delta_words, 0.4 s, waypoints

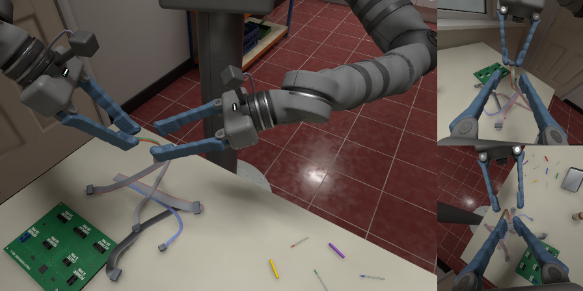R -158 348 370, 54 84 8, 6 5 -100, 14. L -101 362 373, -94 33 -3, -5 -5 100, 44. Camera 593, -1 71 70, 100 1 0

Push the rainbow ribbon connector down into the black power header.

R right 0 close 3 L left 26 down 3 away 4 tipaway 2 tipright 4 close 14
